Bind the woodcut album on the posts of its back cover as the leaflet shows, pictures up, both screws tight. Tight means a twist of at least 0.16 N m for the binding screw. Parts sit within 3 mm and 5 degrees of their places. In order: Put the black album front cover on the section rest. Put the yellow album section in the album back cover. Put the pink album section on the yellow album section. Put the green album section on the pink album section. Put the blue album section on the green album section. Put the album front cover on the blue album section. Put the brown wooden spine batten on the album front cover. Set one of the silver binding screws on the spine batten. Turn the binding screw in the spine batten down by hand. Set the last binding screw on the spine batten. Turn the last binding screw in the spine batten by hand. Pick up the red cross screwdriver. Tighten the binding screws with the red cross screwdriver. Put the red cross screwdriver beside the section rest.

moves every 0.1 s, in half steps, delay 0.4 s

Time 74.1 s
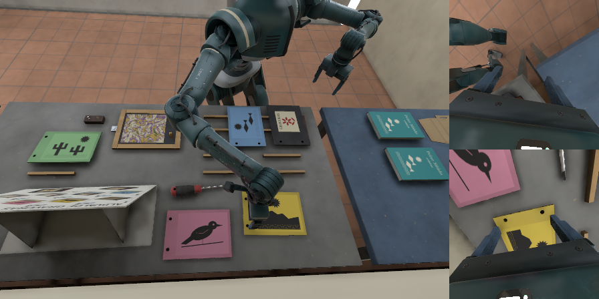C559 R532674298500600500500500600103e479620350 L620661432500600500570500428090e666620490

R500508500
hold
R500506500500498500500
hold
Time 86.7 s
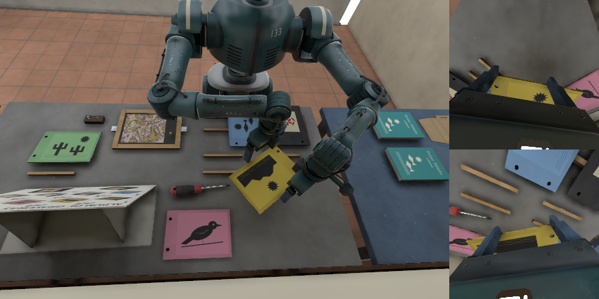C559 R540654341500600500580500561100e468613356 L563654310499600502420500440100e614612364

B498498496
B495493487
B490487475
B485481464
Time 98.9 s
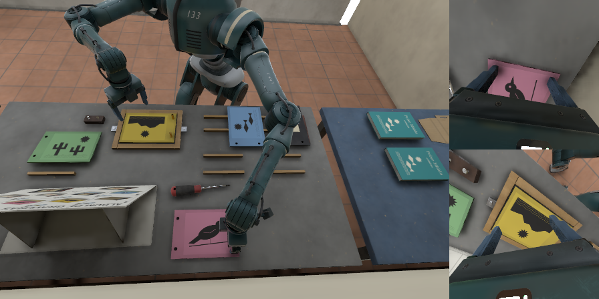C559 R425661385500600500566500576100e382615445 L518680283499600500503500400103e550621350

L563514505500498497500
L560514516500492497500
L556514524499484498500
L549514535499476498500
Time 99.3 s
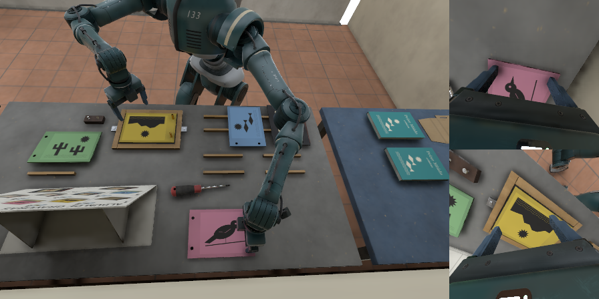C559 R425661385500600500566500576100e382615445 L530680283499600500503500400103e557620353

L540514542500472497500
L534514550500466497500
L529514554499460498500
L522514555499456498500
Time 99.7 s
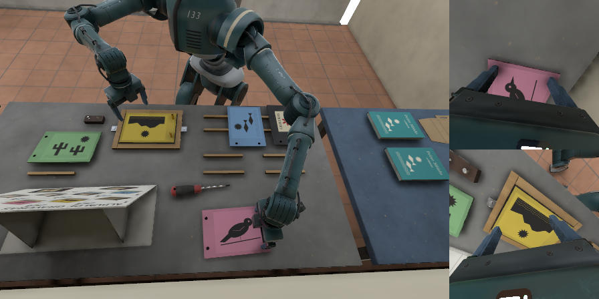C559 R425661385500600500566500576100e382615445 L541680287499600500512500401102e565618356

L517514556500454497500
L516514557499452498500
L513514557499450498500
L509514555500448497500
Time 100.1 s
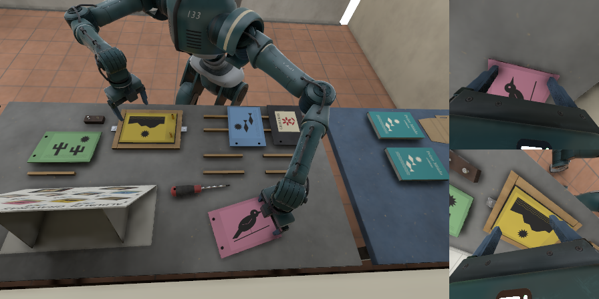C559 R426661385500600500566500576100e382615445 L547680297499600500538500407102e576613364

L505514553500448497500e525478534
L504514549499448498500
L497514547499446498500
L496514542500446497500
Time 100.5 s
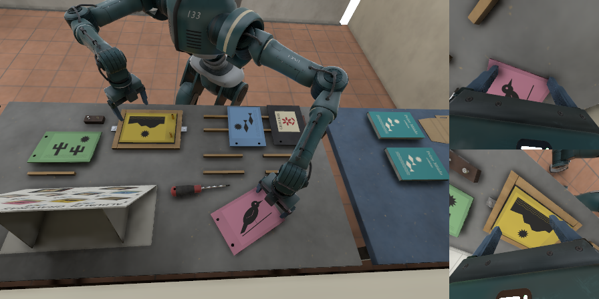C559 R426661385500600500566500576100e382615445 L550680308499600500568501427102e584607372

L491514539500446497500
L487514534500446497500
L481514531500450497500
L485514523502460496500
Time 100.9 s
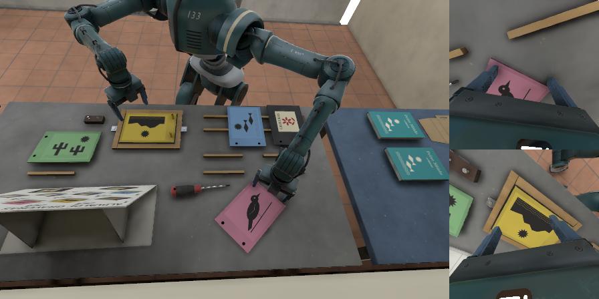C559 R426661385500600500566500576100e382615445 L550680318499600499591501459102e588602378

L490512516502472496500
L496512508502486496500
hold
hold
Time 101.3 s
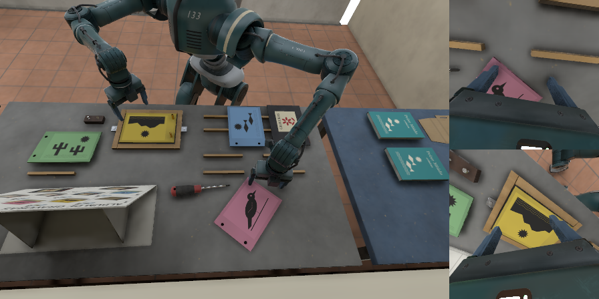C559 R426661385500600500566500576100e382615445 L547681324499600499600501495102e590599381

L498508501
L498502501
L498488501
L498472501
L501450502e509498514
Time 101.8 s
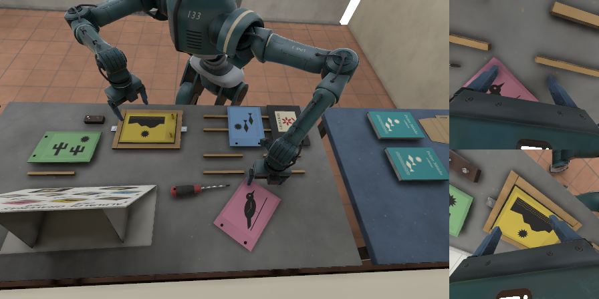C559 R426661385500600500565500576100e382615445 L546681325498600500600502504102e590598381

R498500501 L497440503500502500500
R495500507 L481444502498516501500
R490502510 L461454506497532503477
R484500518 L433472513494556502500
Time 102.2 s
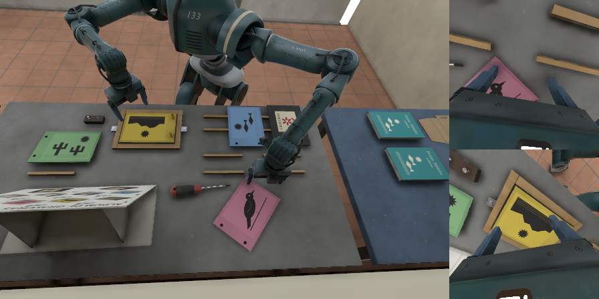C559 R426661385500600500566500576100e382615445 L546678325500600500600500504103e590598382

R478500526 L410488517491574502500
R474500529 L399498519490584503500
R473502530 L394500520487588503500
R474500532 L394500520486590501500
